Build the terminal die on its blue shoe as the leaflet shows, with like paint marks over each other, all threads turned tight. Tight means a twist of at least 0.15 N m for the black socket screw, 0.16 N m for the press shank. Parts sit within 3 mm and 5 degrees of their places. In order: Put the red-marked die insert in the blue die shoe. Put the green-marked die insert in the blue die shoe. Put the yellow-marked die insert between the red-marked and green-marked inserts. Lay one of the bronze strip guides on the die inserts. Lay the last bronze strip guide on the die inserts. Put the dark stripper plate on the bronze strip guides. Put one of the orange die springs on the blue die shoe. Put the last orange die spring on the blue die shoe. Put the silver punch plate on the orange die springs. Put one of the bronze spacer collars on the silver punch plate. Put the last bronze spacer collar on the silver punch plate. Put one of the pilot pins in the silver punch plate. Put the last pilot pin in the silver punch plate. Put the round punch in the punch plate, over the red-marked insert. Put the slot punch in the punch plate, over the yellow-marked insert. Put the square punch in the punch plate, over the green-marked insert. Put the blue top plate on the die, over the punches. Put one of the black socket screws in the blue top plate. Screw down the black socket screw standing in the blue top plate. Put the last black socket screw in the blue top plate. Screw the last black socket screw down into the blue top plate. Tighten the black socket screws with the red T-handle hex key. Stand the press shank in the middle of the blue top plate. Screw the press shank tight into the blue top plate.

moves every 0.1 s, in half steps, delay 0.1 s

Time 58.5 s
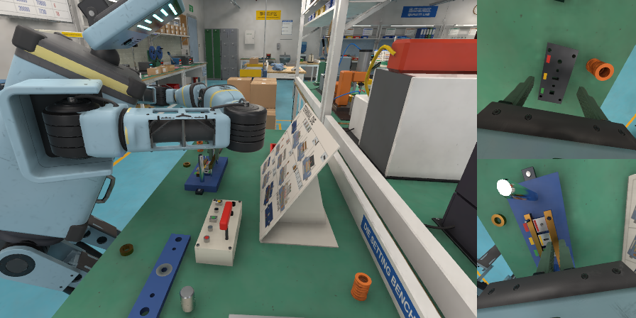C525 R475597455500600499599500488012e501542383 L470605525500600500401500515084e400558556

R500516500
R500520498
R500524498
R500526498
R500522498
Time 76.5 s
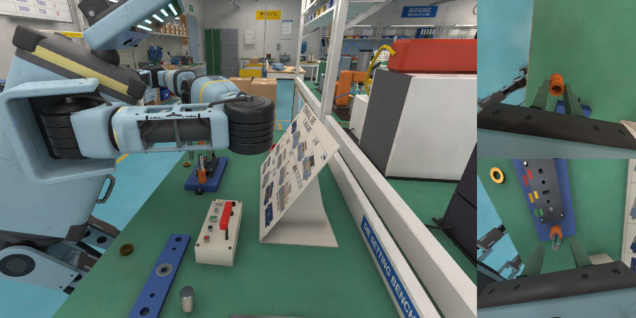C525 R467583432500600500599500488056e503534365 L455592509500600500599500488028e397534559

R511432441500476500500 L534422437498500500500
R524456425500464500500 L534424437
R534478412498456500500 L534430439
R545494408498450500500 L534446437
R551504409500448500500 L532470438
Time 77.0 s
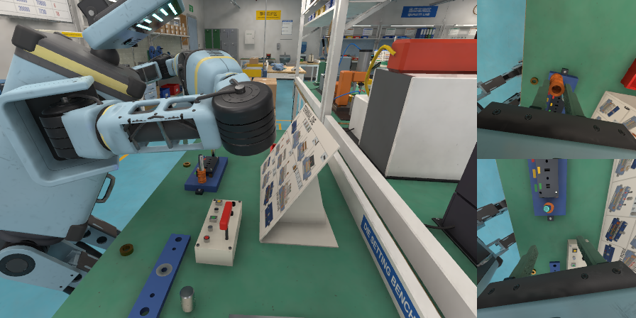C525 R473567413500600500598500518076e499529339 L466570491500600500599500489028e416521548

R557510410500450500500e454522385 L527496446
R559514410498450498500 L519514456e535496469
R559516412498448498500 L510520475
R558518416500448500500 L506514489
R560520414500448500500 L500512498
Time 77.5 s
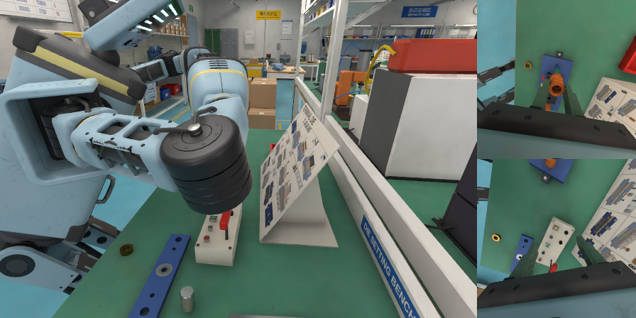C525 R486570390500600500582500557076e488534316 L471570480500600500599500489028e424520541

R560520414498448498500 L500504500
R558522414498450498500
R556524416498450498500
R554528414498448498500
R553530411500448498500
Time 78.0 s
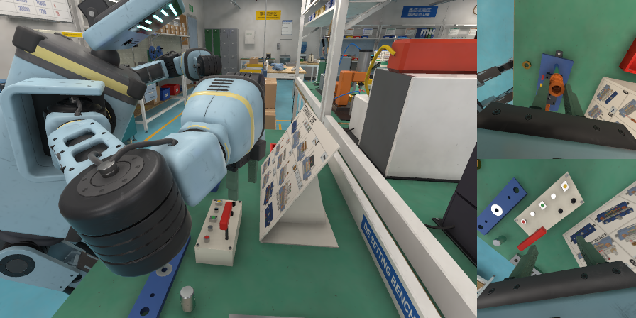C525 R502576367500600500546500589076e471538299 L471572479500600500599500488028e424521541

R547530410500448498500
R545532410498452498500
R541536411498468500500
R537540409498484500500
R533544408
